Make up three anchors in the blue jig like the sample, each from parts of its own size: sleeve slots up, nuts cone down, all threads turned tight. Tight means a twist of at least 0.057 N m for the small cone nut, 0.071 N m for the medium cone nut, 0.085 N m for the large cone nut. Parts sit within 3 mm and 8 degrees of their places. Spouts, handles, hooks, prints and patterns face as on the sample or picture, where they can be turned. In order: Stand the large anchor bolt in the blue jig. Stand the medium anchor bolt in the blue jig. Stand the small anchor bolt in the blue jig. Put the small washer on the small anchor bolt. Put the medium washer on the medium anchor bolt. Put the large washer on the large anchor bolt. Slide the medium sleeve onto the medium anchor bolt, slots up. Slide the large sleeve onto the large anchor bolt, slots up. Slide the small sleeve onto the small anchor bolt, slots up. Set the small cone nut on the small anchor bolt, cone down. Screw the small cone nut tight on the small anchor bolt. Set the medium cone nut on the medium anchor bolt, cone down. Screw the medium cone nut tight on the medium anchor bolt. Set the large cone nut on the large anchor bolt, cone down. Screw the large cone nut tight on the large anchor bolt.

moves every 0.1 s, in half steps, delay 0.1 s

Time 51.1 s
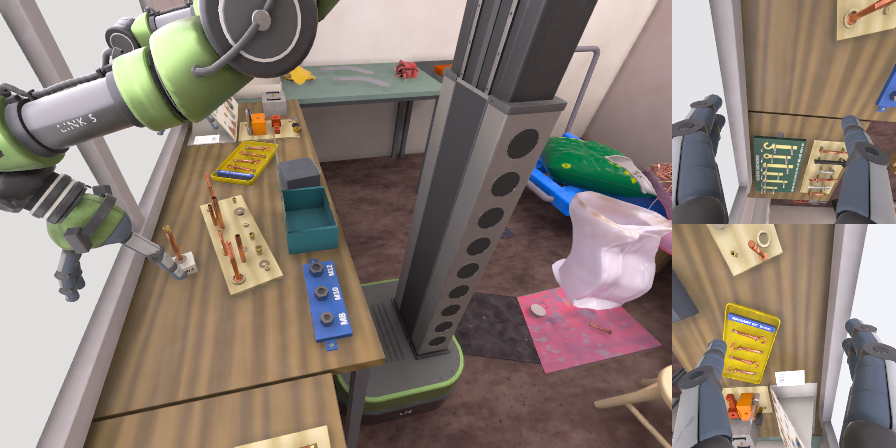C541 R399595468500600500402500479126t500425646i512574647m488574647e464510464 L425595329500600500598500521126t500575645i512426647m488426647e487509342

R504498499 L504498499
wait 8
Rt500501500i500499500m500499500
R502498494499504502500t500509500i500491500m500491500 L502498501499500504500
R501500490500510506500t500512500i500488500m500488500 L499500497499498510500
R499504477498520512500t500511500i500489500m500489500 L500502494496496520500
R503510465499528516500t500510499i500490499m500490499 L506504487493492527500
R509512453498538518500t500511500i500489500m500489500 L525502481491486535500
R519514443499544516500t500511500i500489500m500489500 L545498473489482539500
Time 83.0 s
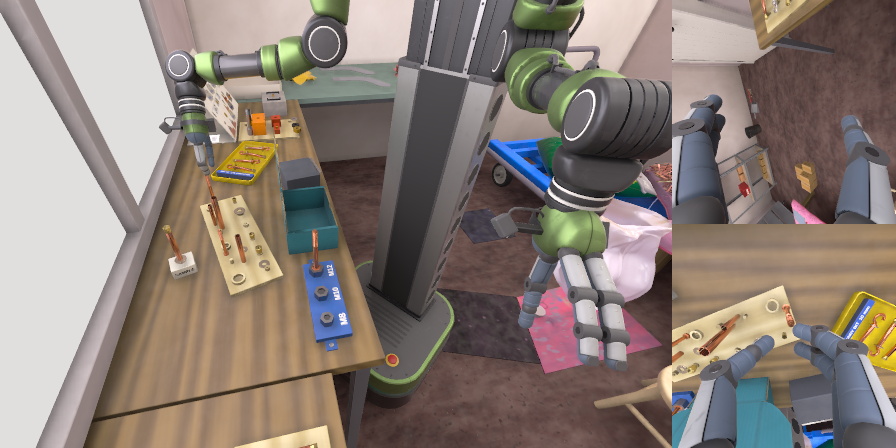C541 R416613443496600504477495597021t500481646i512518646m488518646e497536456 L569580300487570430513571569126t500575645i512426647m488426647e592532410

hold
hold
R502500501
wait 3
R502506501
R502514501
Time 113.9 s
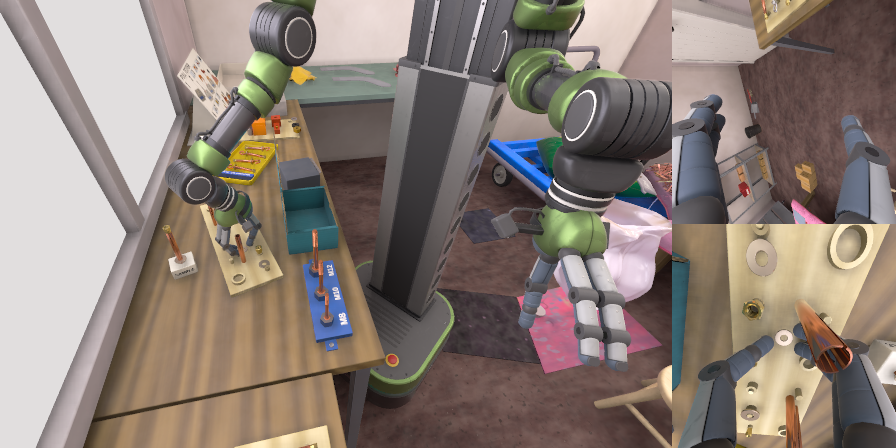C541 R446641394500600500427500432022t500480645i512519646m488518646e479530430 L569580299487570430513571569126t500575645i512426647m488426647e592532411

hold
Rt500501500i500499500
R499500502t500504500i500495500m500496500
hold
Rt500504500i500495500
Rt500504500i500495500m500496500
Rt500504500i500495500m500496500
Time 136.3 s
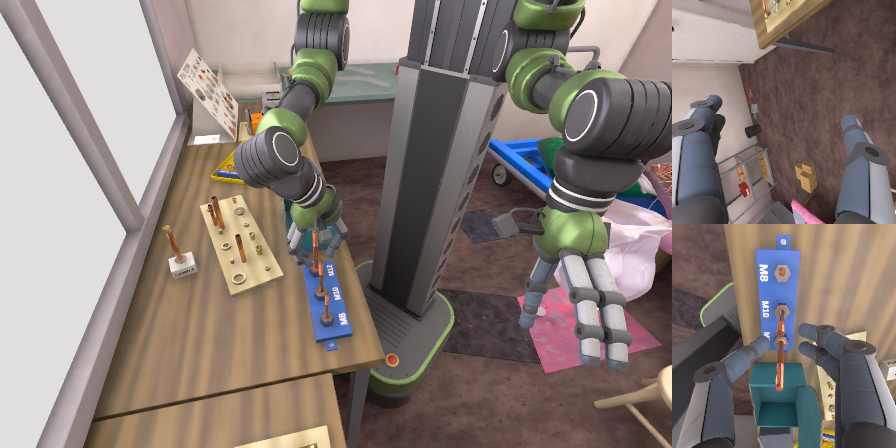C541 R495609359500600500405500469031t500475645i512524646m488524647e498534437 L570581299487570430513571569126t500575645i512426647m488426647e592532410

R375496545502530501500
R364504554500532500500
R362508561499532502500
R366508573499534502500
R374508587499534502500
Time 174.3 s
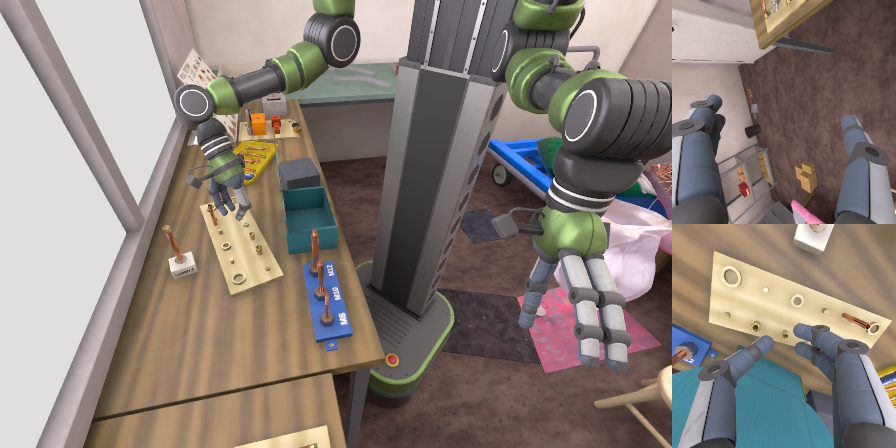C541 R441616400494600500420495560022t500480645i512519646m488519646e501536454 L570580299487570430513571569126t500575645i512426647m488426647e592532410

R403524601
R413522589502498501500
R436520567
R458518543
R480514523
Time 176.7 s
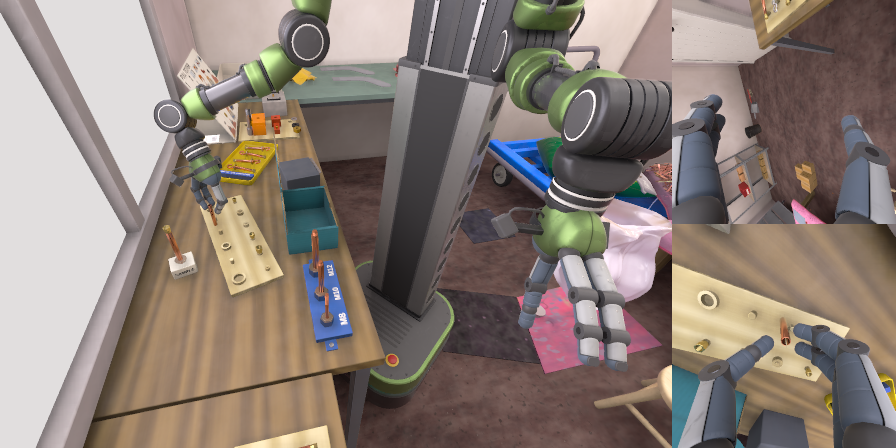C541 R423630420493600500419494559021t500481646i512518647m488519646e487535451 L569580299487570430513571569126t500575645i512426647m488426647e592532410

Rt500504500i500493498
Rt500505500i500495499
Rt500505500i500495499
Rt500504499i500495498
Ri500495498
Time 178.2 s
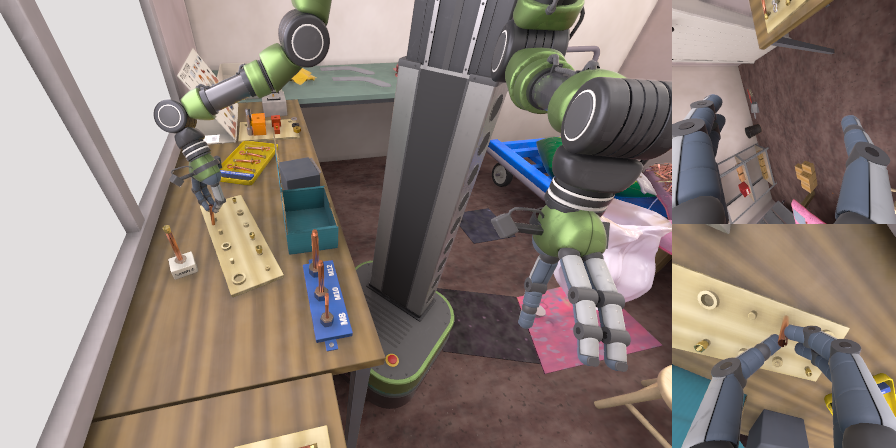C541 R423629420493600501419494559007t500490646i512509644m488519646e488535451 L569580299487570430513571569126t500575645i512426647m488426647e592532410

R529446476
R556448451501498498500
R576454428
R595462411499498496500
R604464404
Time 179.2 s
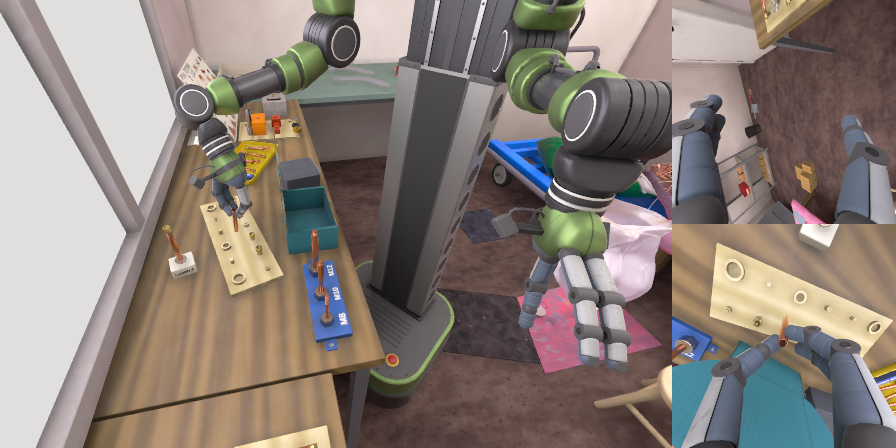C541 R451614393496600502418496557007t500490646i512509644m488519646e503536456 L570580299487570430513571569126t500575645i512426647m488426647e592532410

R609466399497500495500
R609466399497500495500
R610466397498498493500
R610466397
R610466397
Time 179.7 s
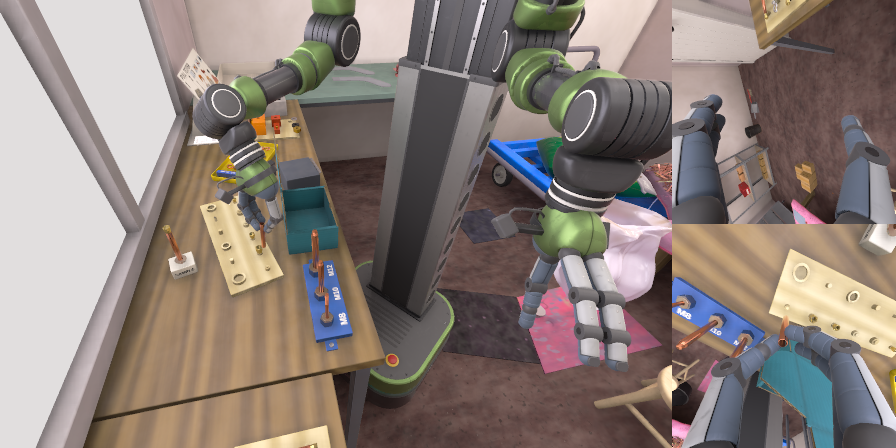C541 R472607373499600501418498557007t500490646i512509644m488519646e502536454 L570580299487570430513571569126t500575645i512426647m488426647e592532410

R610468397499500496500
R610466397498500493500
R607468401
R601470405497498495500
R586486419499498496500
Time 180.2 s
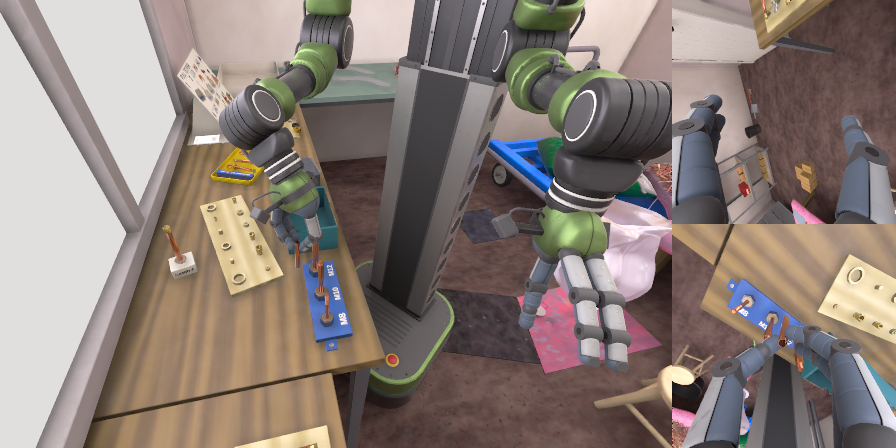C541 R493601354502600501418501557007t500490646i512509644m488519646e500536444 L570581299487570430513571569126t500575645i512426647m488426647e592532410

R567506438
R542524463
R523532482
R510526495
hold
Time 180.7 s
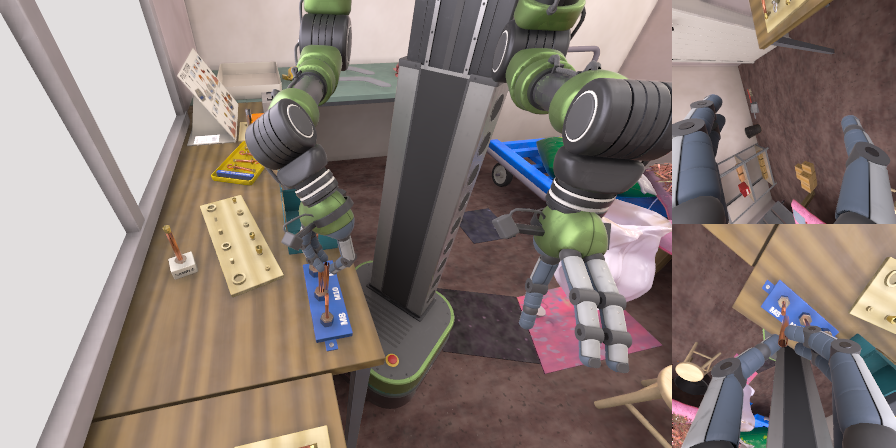C541 R503603343503600502417502556007t500490646i512509644m488519646e500534437 L570581299487571430513571569126t500575645i512426647m488426647e592532411

hold
R499500502498500499500
R499500502
hold
hold
R500500500
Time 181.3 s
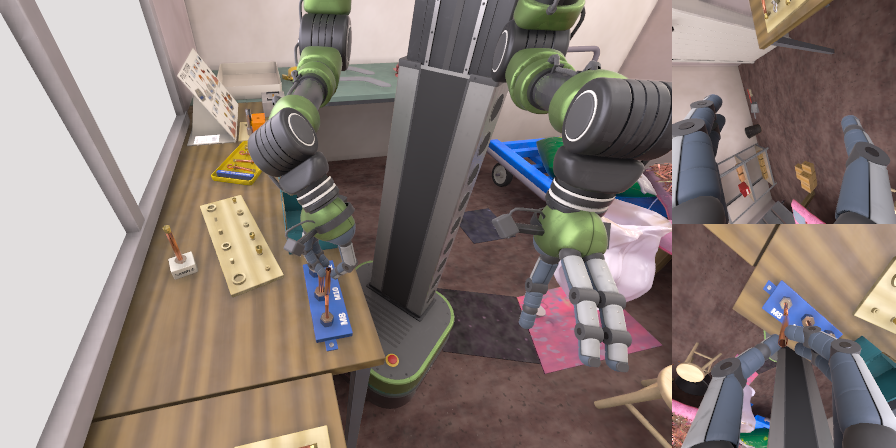C541 R503605343504600501417502556007t500490646i512509644m488519646e500534437 L570581299487571430513571569126t500575645i512426647m488426647e592532411

R499500497
R499500496
R501502498
R500506500
R501510503
R499512502
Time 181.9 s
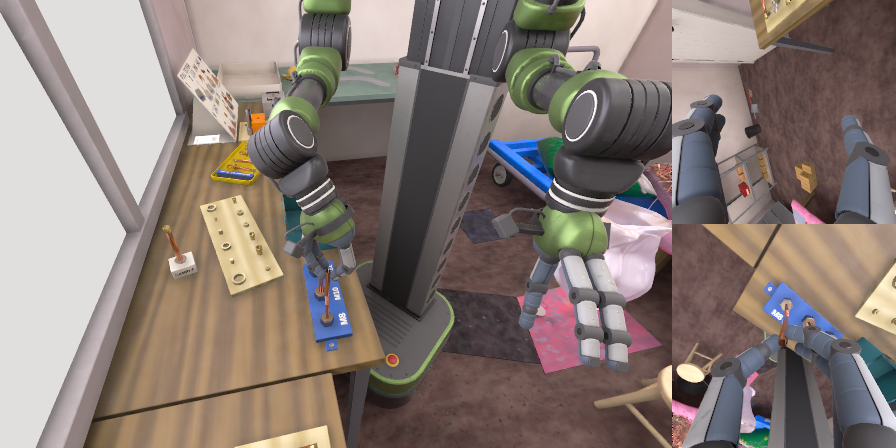C541 R503606343504600501417502556007t500490646i512509644m488519646e500534436 L570581299487571430513571569126t500575645i512426647m488426647e592532411

R499512502
hold
hold
hold
R501500503
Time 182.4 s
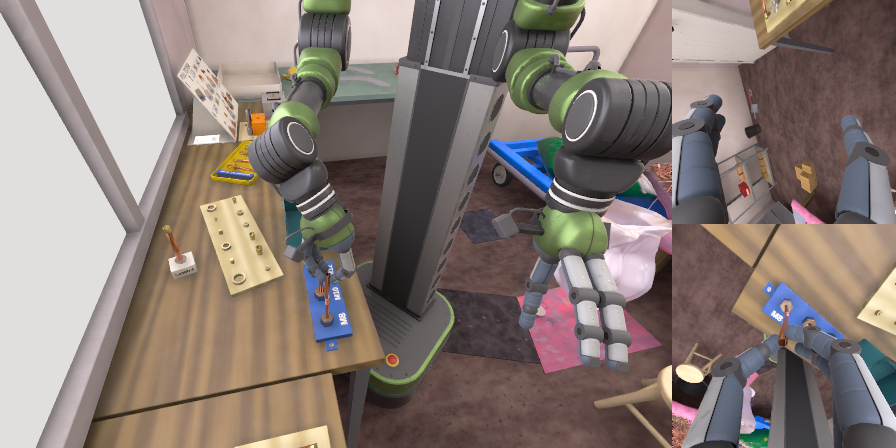C541 R503608343504600501417502556007t500490646i512509644m488519646e500534435 L570581299487571430513571569126t500575645i512426647m488426647e592532411

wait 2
R501508503
R499520502
R499540502
R499556504
R501566504
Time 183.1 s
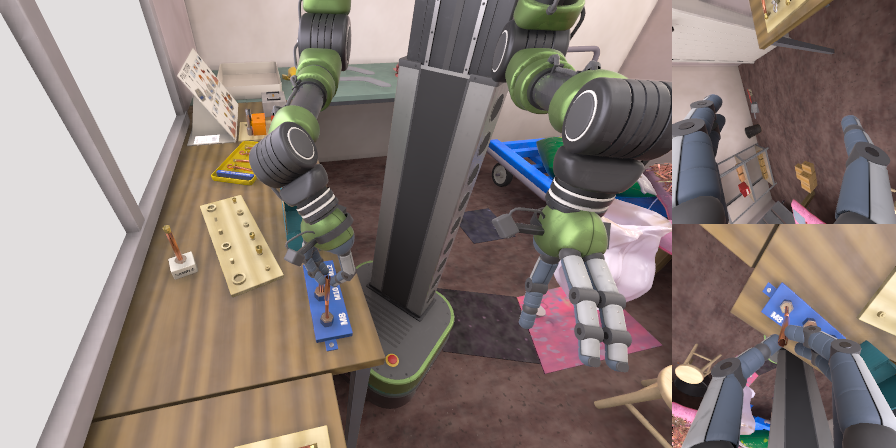C541 R503611343504600501417502556007t500490646i512509644m488519646e499534434 L570581299487570430513571569126t500575645i512426647m488426647e592532411

R500570506
R501560504
R499546504
R499528504
hold
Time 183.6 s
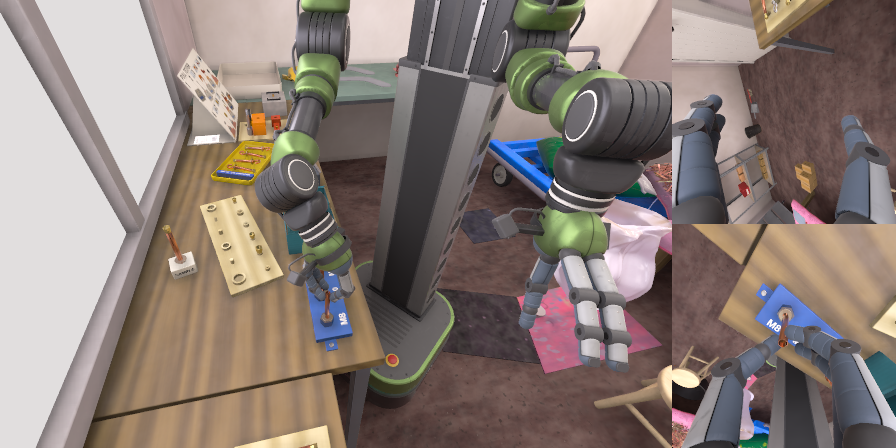C541 R503623343504600501417502556007t500490646i512509644m488519646e499533430 L570581299487571430513571569126t500575645i512426647m488426647e592532411

hold
hold
hold
Rt500499499i500496498
Rt500499500i500499500
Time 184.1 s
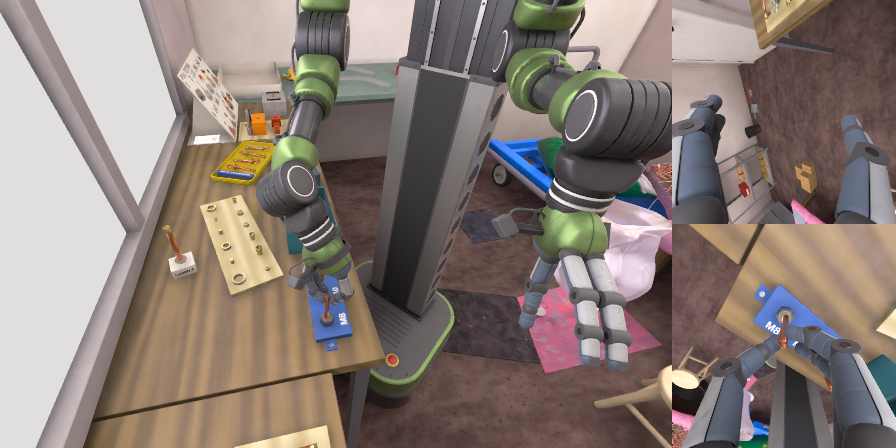C541 R503624343504600501417502556008t500490646i512509644m488519646e499533430 L570581299487570430513571569126t500575645i512426647m488426647e592532411

R502500501i500501500m500501500
Rt500499500i500503500m500503500
Rt500498500i500504500m500504500
Rm500501500
Rt500498500m500498500
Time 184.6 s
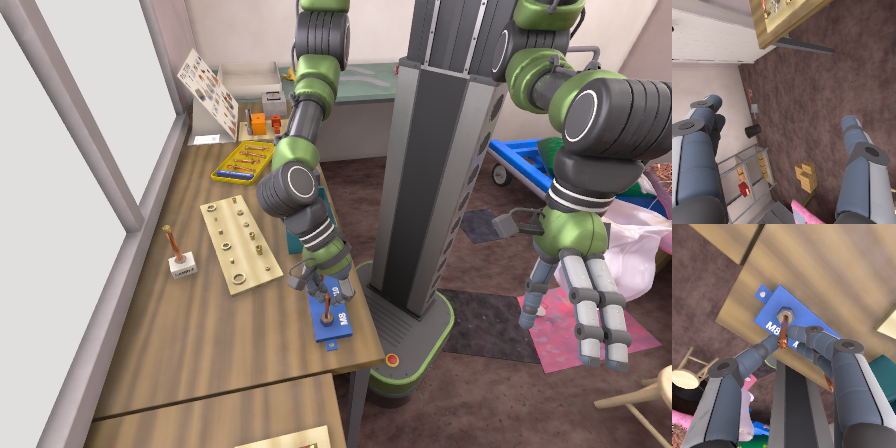C541 R503624343504600501417502556014t500487646i512513644m488522647e499533430 L570581299487571430513571569126t500575645i512426647m488426647e592532411

Rt500495499i500501501m500495500
Ri500502502
Rt500497500i500502502
R499496502t500499500i500502501
R499486502
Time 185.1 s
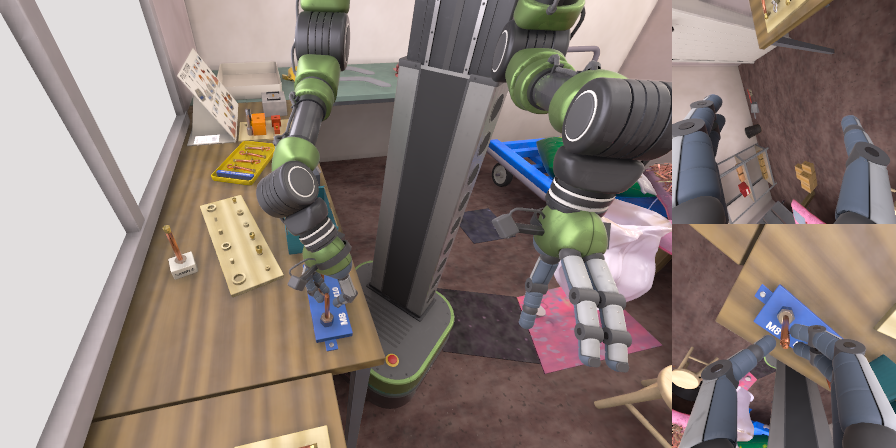C541 R503624343504600501417502556017t500482646i512515646m488517646e499533430 L570581299487571430513571569126t500575645i512426647m488426647e592532411

R499470502
R499442504
R496414505500498500500
R485390514500488500500
R467382523499478502500
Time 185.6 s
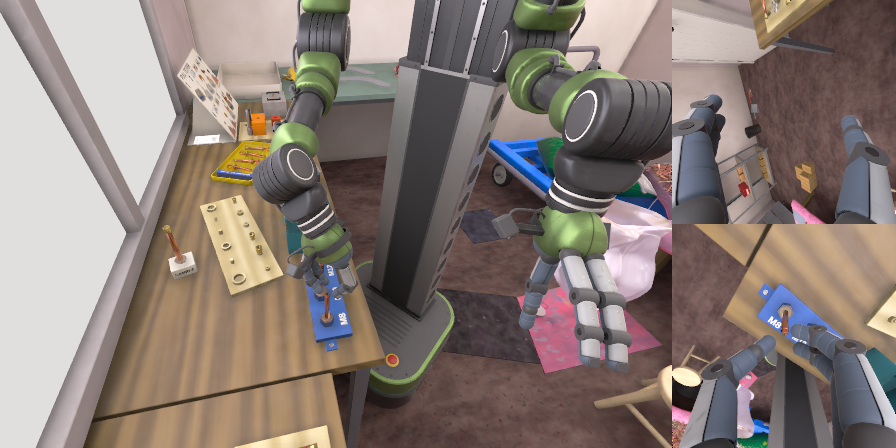C541 R502613343504600501416503555017t500482645i512516646m488517646e499534435 L570581299487570430513571569126t500575645i512426647m488426647e592532411

R441400537501462503500
R420430549501448503500
R405466557501438503500
R399494561501432503500
R397512563499430504500
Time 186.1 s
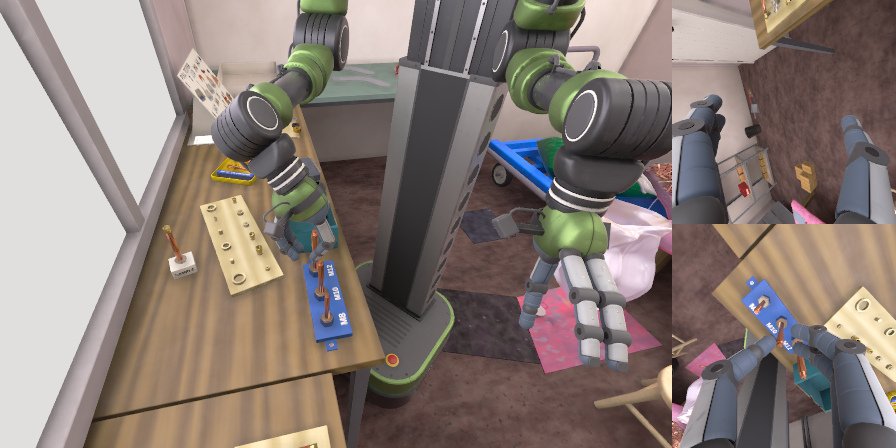C541 R488600352501600501403501526017t500482645i512516646m488517646e497534437 L570581299487571430513571569126t500575645i512426647m488426647e592532410

R396522565499430504500
R399526568499430510500
R402530573498430518500
R406530578496430526500
R409532584492430529500
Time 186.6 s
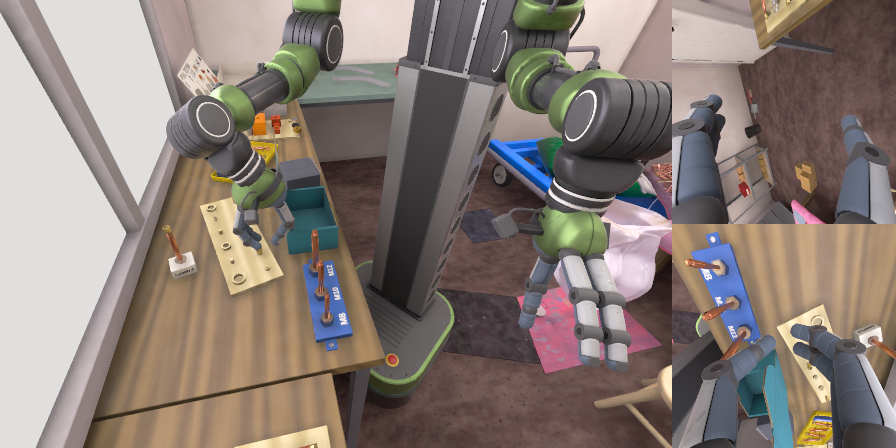C541 R468605364493600498402493480017t500482645i512516646m488517646e494534438 L570581299487570430513571569126t500575645i512426647m488426647e592532411

R413530591489430528500
R417530597487430525500
R420530606490430518500
R425530612494430511500
R430530620499430502500
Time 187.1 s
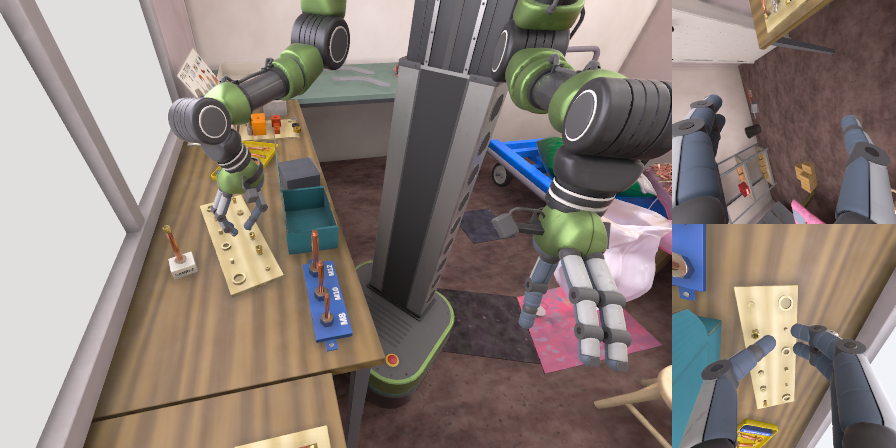C541 R451611382483597484424477440017t500482645i512516646m488517646e498536448 L570580299487570430513571569126t500575645i512426647m488426647e592532411

R434530628506430496500
R441528634514430490500
R446528638521432488500
R449528639525434487500
R451528640525434489500
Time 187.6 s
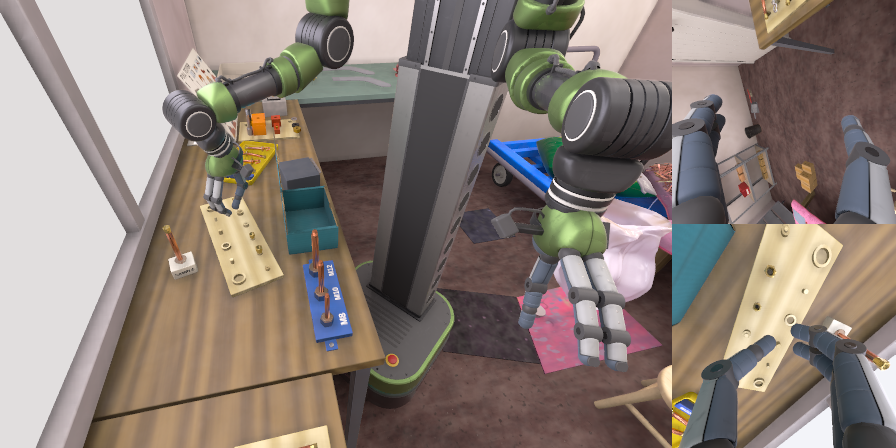C541 R440617407496599487457486411017t500482645i512516646m488517646e498536452 L570580299487570430513571569126t500575645i512426647m488426647e592532410

R453528640517434493500
R453528642509434497500
R455532643504434499500
R456536637502436501500
R464552614500446500500
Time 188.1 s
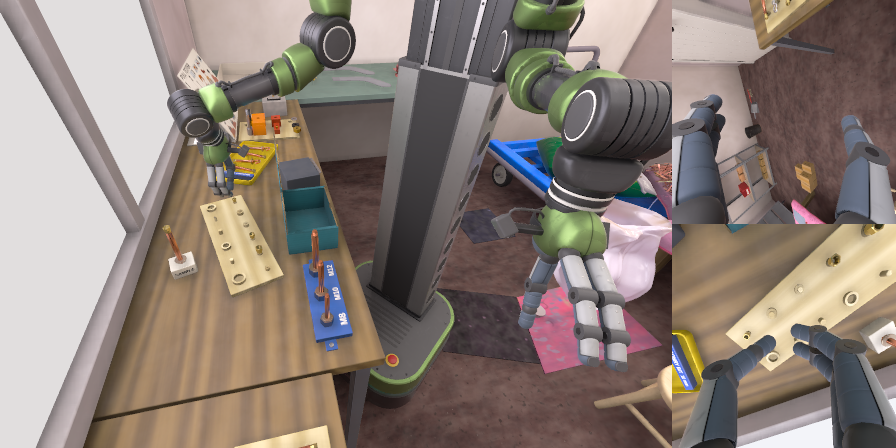C541 R431623434504600493498493400017t500482645i512516646m488517646e501536455 L569580299487570430513571569126t500575645i512426647m488426647e592532410

R471566587499460502500
R482566553499474502500
R491556528
R496536511
hold
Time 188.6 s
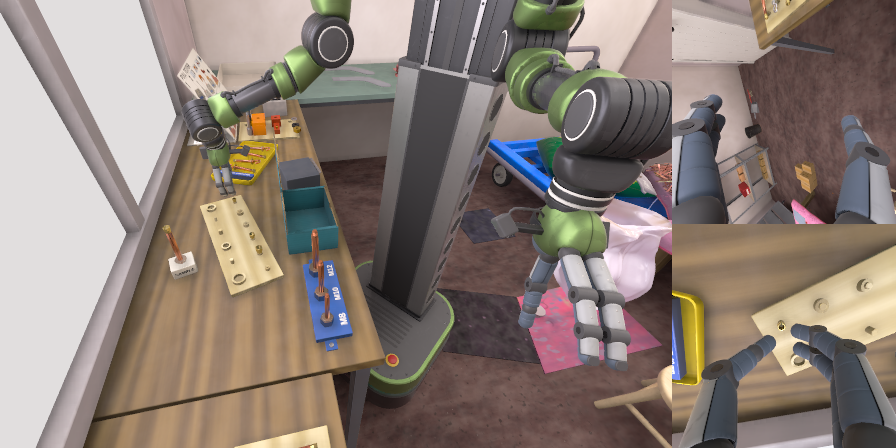C541 R427634445506600494517493402017t500482645i512516646m488517646e499536454 L569580299487570430513571569126t500575645i512426647m488426647e592532410

hold
hold
hold
R502512501
R502524501
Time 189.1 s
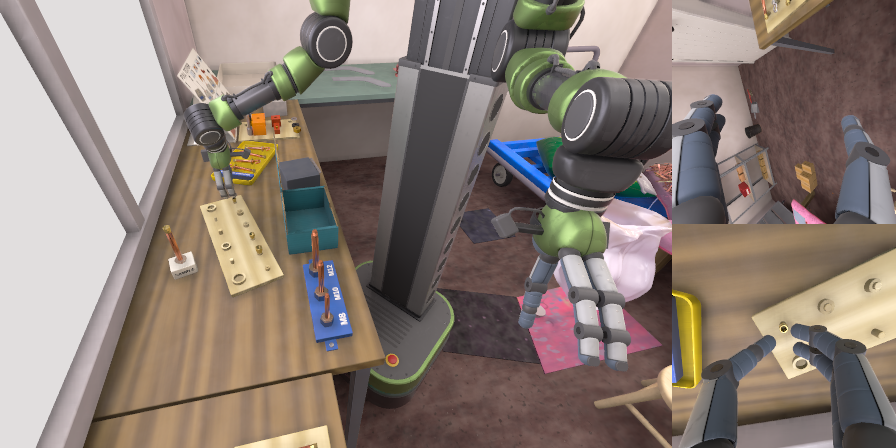C541 R427635445505600494517493402017t500482645i512516646m488517646e499536454 L570580299487570430513571569126t500575645i512426647m488426647e592532410

R502534501
R500534500
R500526500
hold
hold
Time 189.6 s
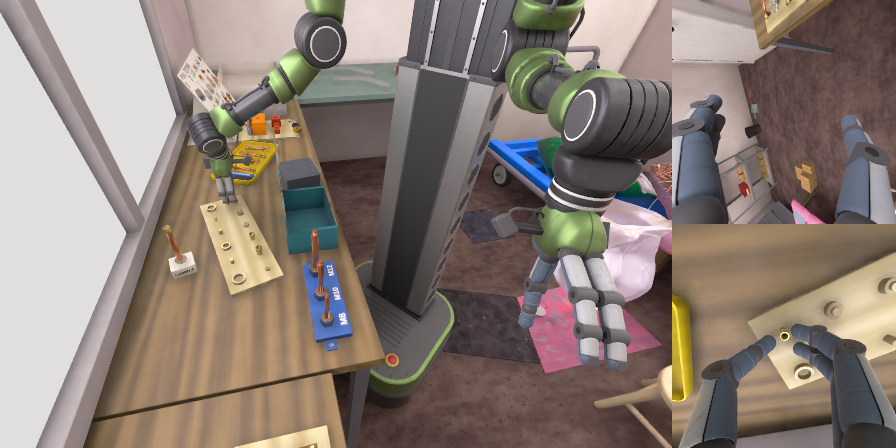C541 R427641445505600494517493402017t500482645i512516646m488517646e496536453 L569580299487570430513571569126t500575645i512426647m488426647e592532410

R501500503
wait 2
Rt500502501i500495498
hold
Rt500503500
Rt500504500i500496499
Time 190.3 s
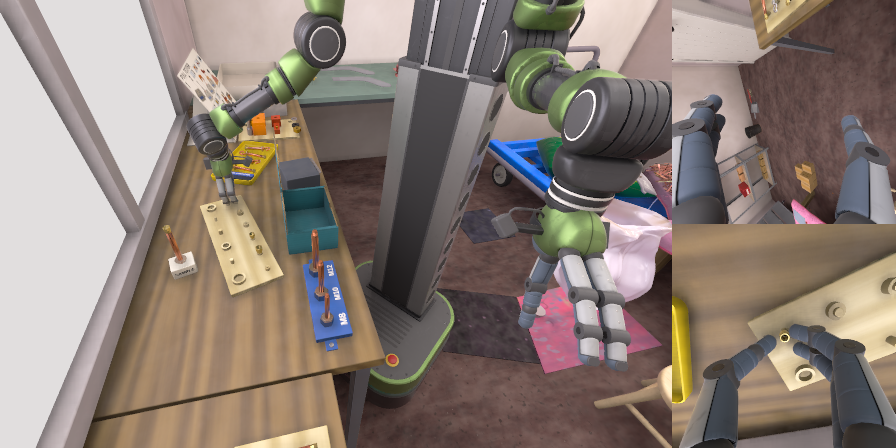C541 R427641445505600494517493402014t500484646i512512645m488517646e496536453 L569580299487570430513571569126t500575645i512426647m488426647e592532410

Rt500504499
Rt500504499i500497499
Ri500497499
Rt500504499
Rt500503500i500497500
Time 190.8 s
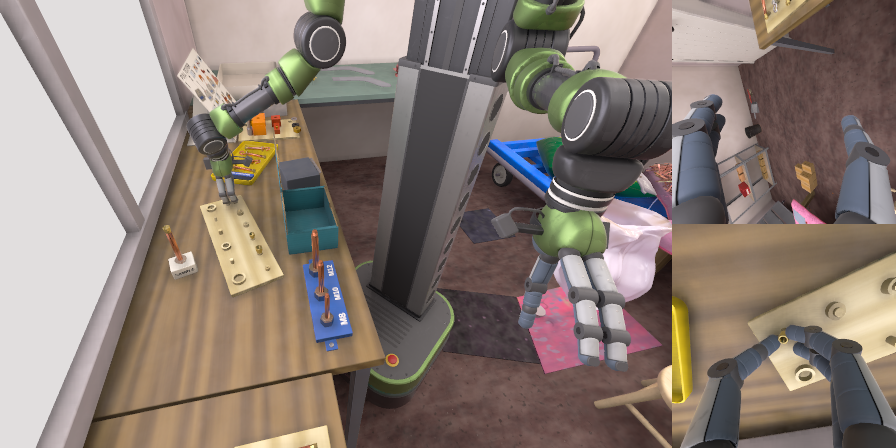C541 R427641445505600494517493402009t500488645i512510644m488517646e496536453 L570580299487570430513571569126t500575645i512426647m488426647e592532410

hold
hold
Rt500503500
hold
hold
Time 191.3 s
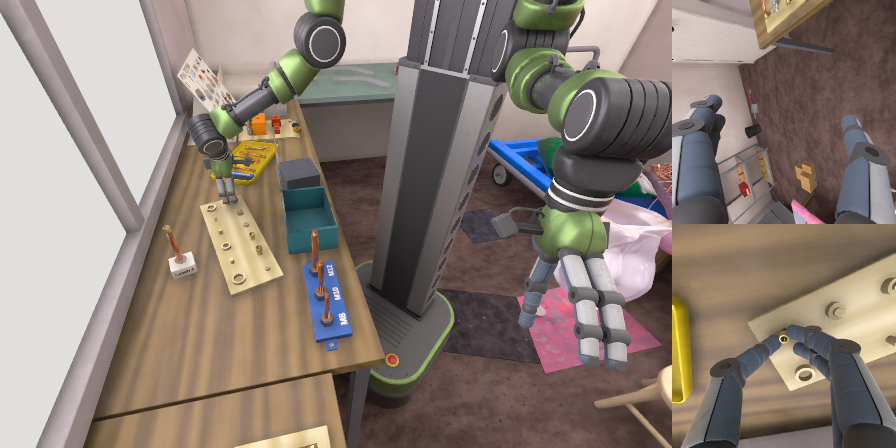C541 R427641445505600494517493402008t500489646i512511645m488517646e496536453 L570580299487570430513571569126t500575645i512426647m488426647e592532410

R502488501
R503472499
R506452489502494501500
R511440474502486501500
R521444442500470500500
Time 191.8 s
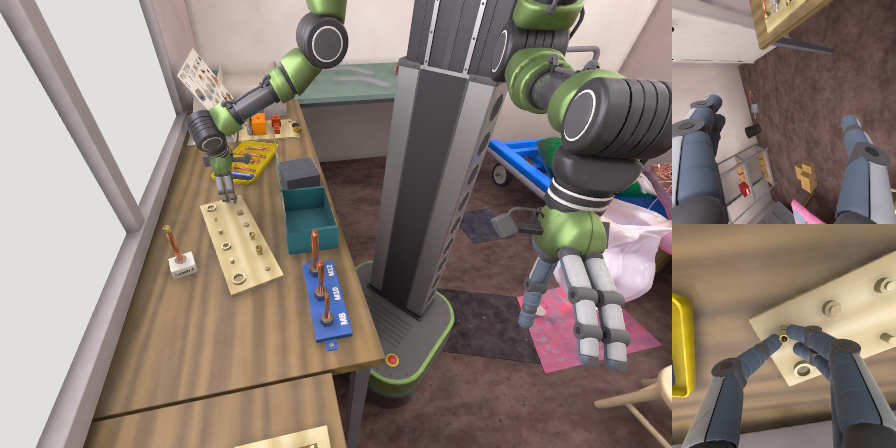C541 R427636444505600494518493402008t500489647i512511645m488517646e499536454 L569580299487570430513571569126t500575645i512426647m488426647e592532410

R532456411500456500500
R541470383500442500500
R546476368500434500500
R551478359498430499500
R550478356498428499500
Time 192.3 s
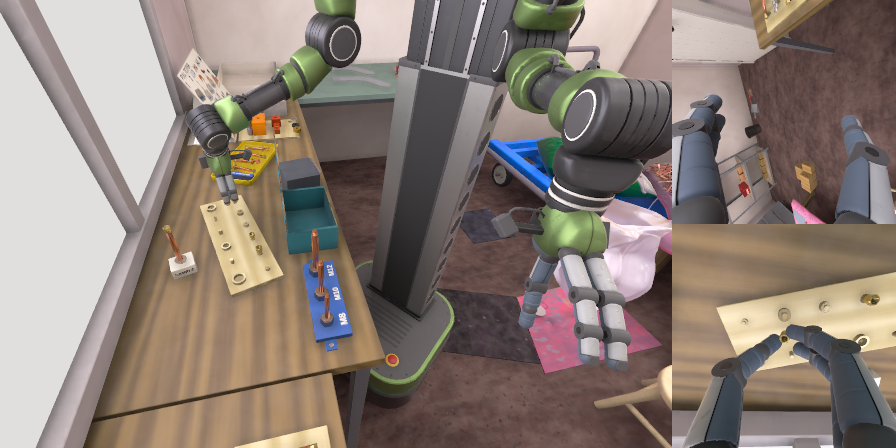C541 R433629426506600497548494413008t500489647i512511645m488517646e504536456 L570580299487570430513571569126t500575645i512426647m488426647e592532410

R552478355499428497500
R552478355499426497500
R555478354499426497500
R560478358498424499500
R564478363498424499500
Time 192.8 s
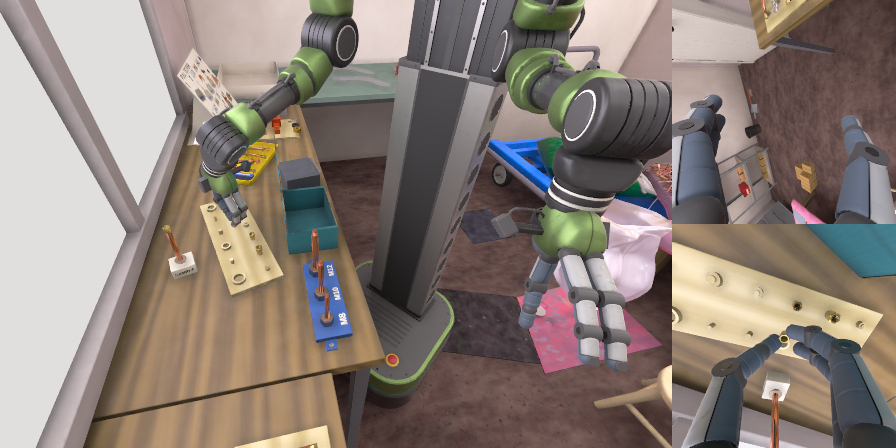C541 R443625398508600501583494445008t500489647i512511645m488517646e501536452 L570580299487570430513571569126t500575645i512426647m488426647e592532410

R570478372498422499500
R576478380498422499500
R582476388499422497500
R587476398499424497500
R590476406499424497500
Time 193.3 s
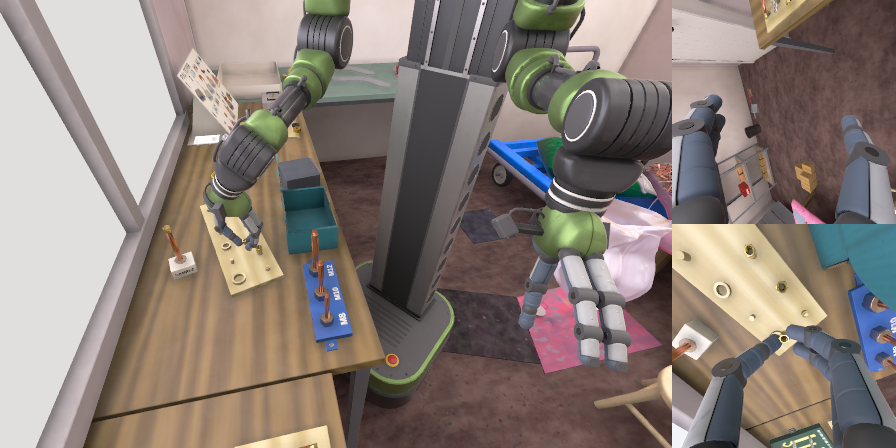C541 R457621374507600505600494493008t500489647i512511645m488517646e500536446 L570581299487571430513571569126t500575645i512426647m488426647e592532410

R596476414498422499500
R601476420498422499500
R604476427498422499500
R605476432499424497500
R606478436499424497500
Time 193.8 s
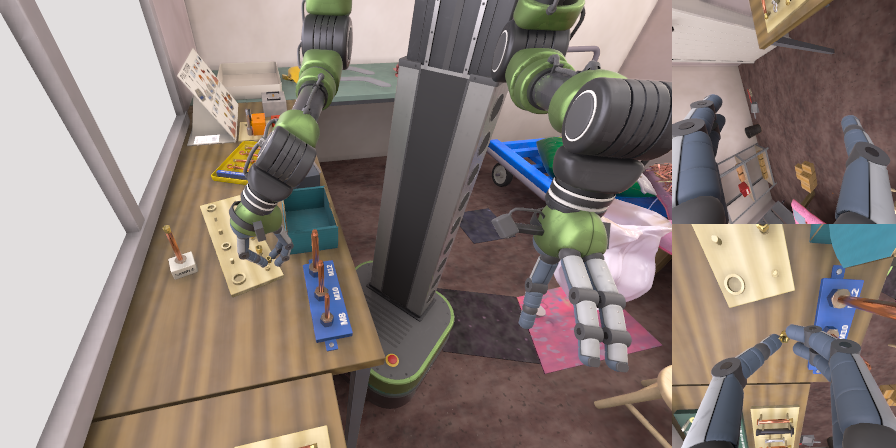C541 R475616358504600507590493543008t500489647i512511645m488517646e501536443 L570580299487570430513571569126t500575645i512426647m488426647e592532411

R607478437499424497500
R607478439498424499500
R604480440498426499500
R590494450500436500500
R572510461501448498500
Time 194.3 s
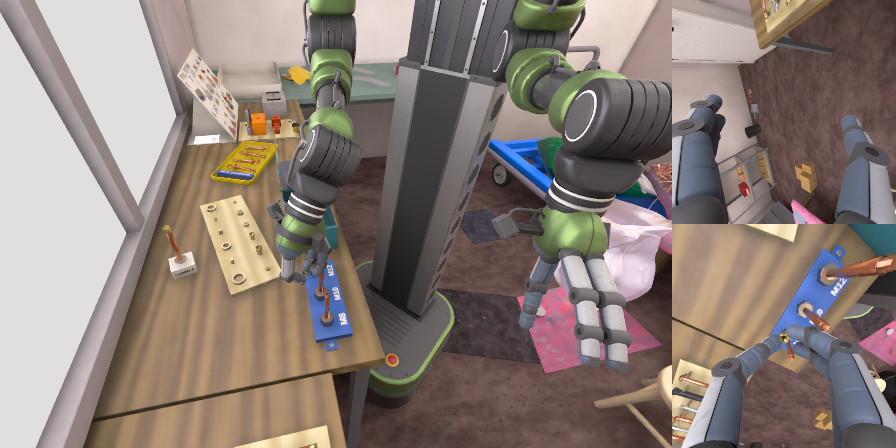C541 R496612345500600508558493581008t500489647i512511645m488517646e504535438 L570581299487571430513571569126t500575645i512426647m488426647e592532410

R549526474499466497500
R525534487
R512526496
hold
R501506503500500500500
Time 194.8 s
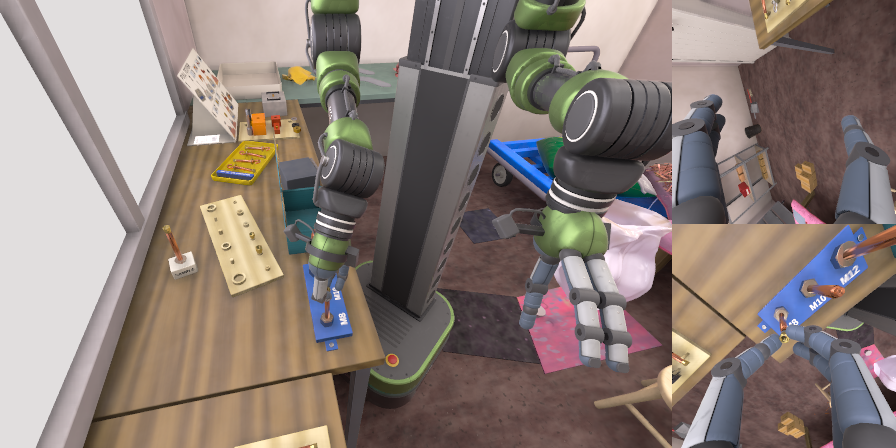C541 R503617341499600508541493591008t500489647i512511645m488517646e505534434 L570581299487571430513571569126t500575645i512426647m488426647e592532410

hold
hold
hold
hold
R499498504
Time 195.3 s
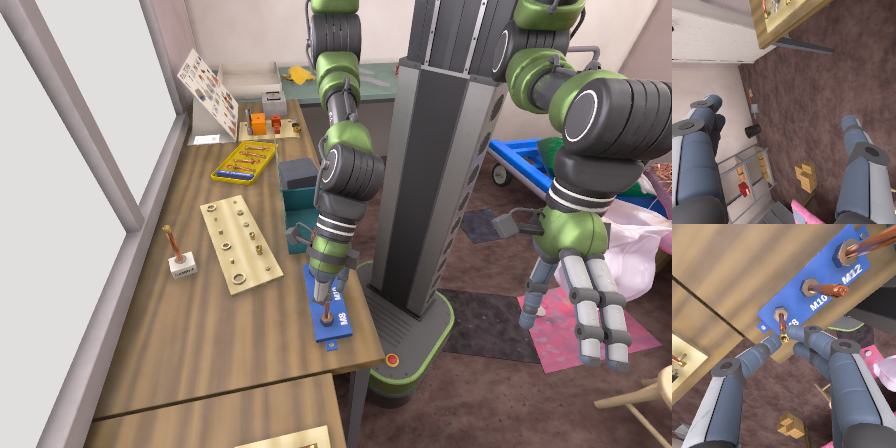C541 R503618341499600509541492591008t500489647i512511645m488517646e505534434 L570581299487571430513571569126t500575645i512426647m488426647e592532410

R496498505
R496500505
R498502506
hold
R501500504
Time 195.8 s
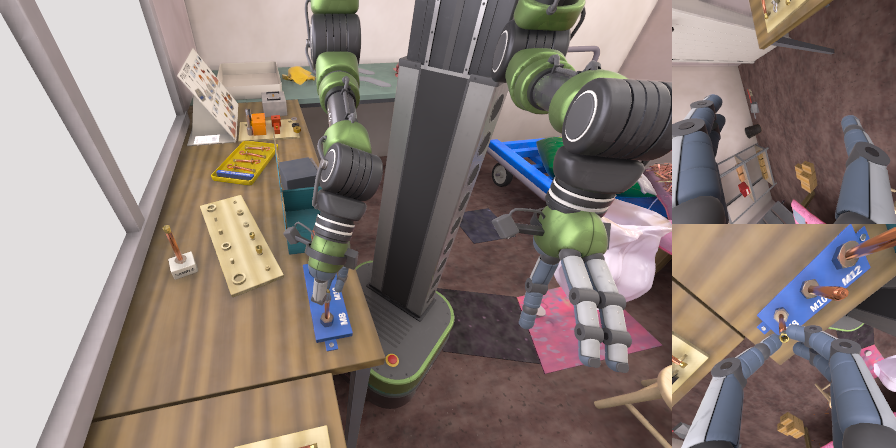C541 R503618341499600509541492591008t500489647i512511646m488517646e504534434 L570581299487571430513571569126t500575645i512426647m488426647e592532410

R501498503
hold
hold
R498498499498530499500
R498498499498564499500
R496498499498606499500
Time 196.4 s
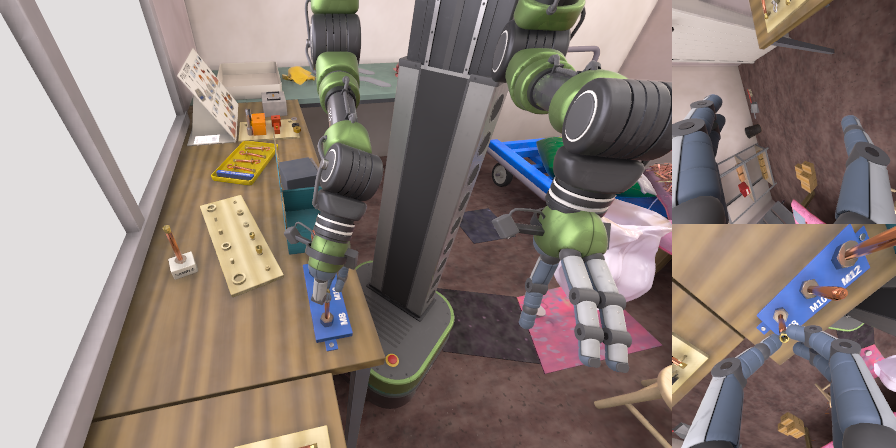C541 R503618341500600509547492588008t500489647i512511646m488517646e505534433 L570581299487571430513571569126t500575645i512426647m488426647e592532410

R492498497499634502500
R491498497499654502500
R490498499499662502500
R489498501499666502500
R488498504501666503500
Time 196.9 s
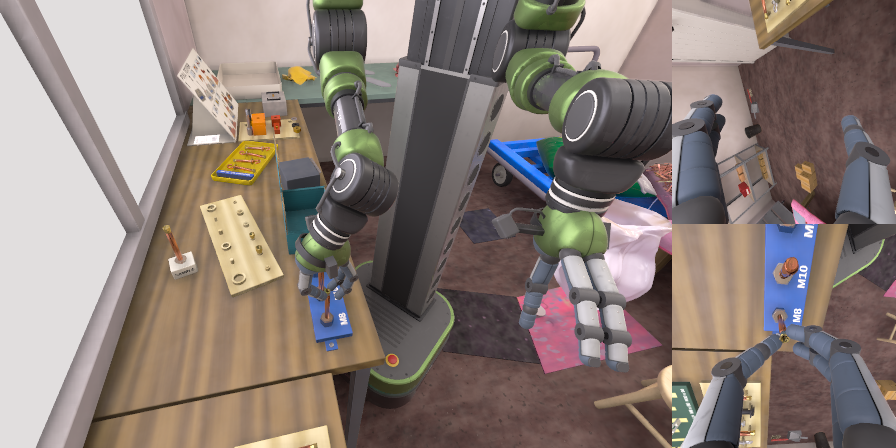C541 R502618341508600505598492517008t500489647i512511646m488517646e507529420 L570581299487571430513571569126t500575645i512426647m488426647e592532410

R489498507501666503500
R492498510502666501500
R494498513502666501500
R496498513502666501500
R497498514502666501500
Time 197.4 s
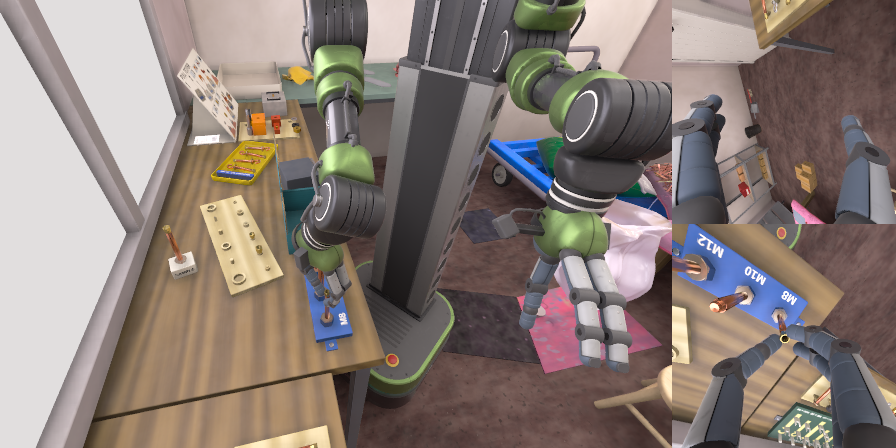C541 R501618341508600495560492420008t500489647i512511645m488517646e504523407 L570581299487571430513571569126t500575645i512426647m488426647e592532411

R499498515503666499500
R502498513503664499500
R504498514503664499500
R507498511501666498500
R508498509501666498500
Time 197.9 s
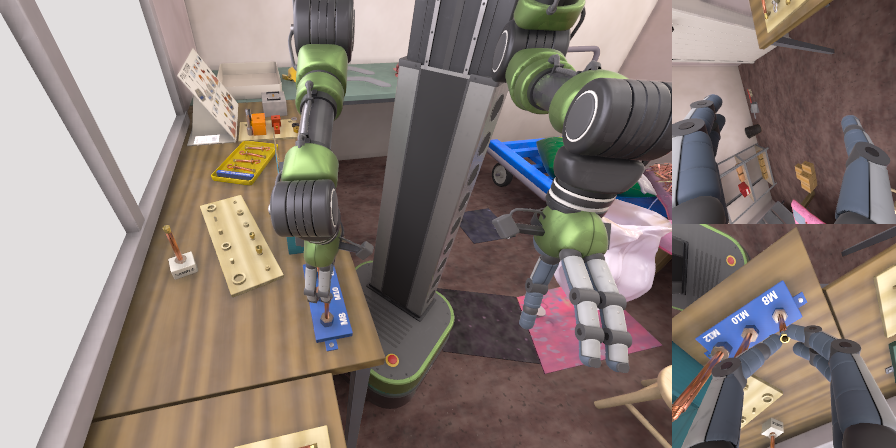C541 R501618343499600491457492410008t500489647i512511646m488517646e499526412 L570581299487571430513571569126t500575645i512426647m488426647e592532411

R510498508499666497500
R511498506499666496500
R511498504499666496500
R512498502499666496500
R511498499499666497500
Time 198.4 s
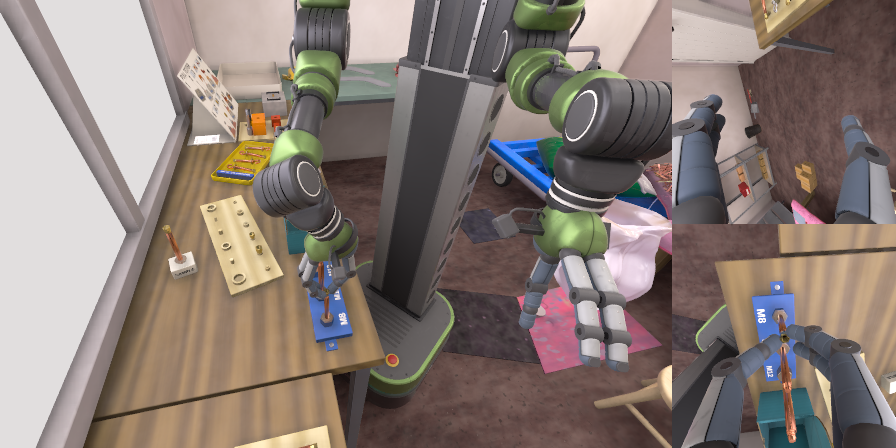C541 R502618343492600496400492498008t500489647i512511646m488517646e499532428 L570580299487570430513571569126t500575645i512426647m488426647e592532411

R509498497499664497500
R508498496496646499500
R506498494496622499500
R506498496496580499500
R504498495496544499500
